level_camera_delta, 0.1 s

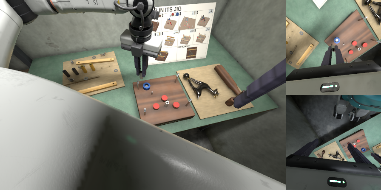R 274 218 84, 0 100 0, -91 0 42, 128. L -6 372 335, -1 100 0, 93 1 -37, 15. Base. Head 25 59. Camera 538, 0 86 51, 100 0 0

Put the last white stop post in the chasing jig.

R500500500500500500500 L538524473500500499485 B500500500
